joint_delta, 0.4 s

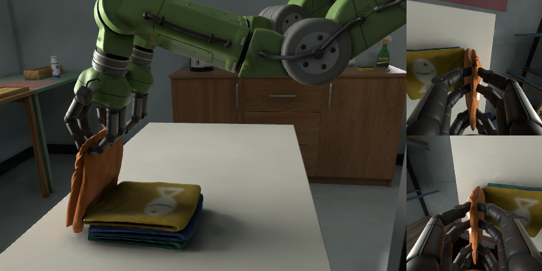R joints -27 17 36 52 140 101 0, 633 33 202, 38 1 -93, -92 9 -37, 3, tips 20 -9 145, 18 9 144, -18 10 145, -18 -9 145. L joints -4 11 31 67 149 107 -36, 645 144 201, 36 -8 -93, 93 -9 37, 3, tips 17 10 145, 18 -8 144, -18 -10 145, -18 8 145. Torso joints 805. Base. Camera 378 750 413, 9 -95 -31, -100 -8 -3

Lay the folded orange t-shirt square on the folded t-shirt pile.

R480436512551488486526497t499523486i500467479m500467479r500533478 L501431505562513471516497t501475485i500533478m500533479r500468479 B500500500
